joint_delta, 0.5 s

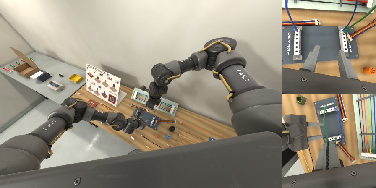R joints 90 21 -110 119 -66 -15 129, 428 -115 259, 7 11 -99, 83 -56 0, 2. L joints 57 8 -122 96 -3 -49 91, 402 -76 90, 41 -50 -76, -75 -66 3, 40. Torso joints 922. Base. Camera 123 -10 829, 59 -8 -80, -14 -99 0

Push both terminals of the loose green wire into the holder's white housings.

R488463504431509511471498 L474457510454497502504500 B500500500
